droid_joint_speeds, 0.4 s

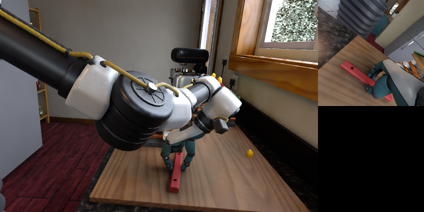R joints 15 56 69 90 -105 -107, 331 -518 31, 0 2 -100, -9 100 2, 18, tips 15 29 124, 23 63 125, 6 62 125, -10 40 62, -21 40 56. Torso joints 460. Base. Camera -210 -561 366, 94 19 -28, 21 -97 6

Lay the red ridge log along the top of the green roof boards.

[0.27, 0.07, -0.06, 0.02, -0.19, 0.14, 0.96, 0.000, 0.000, 0.000, 0.000, 0.000, 0.000, 0.000, 0.000, 0.000, 0.000, 0.001, -0.007, -0.001, 0.001, -0.006, 0.000, 0.000, 0.000, 0.000]
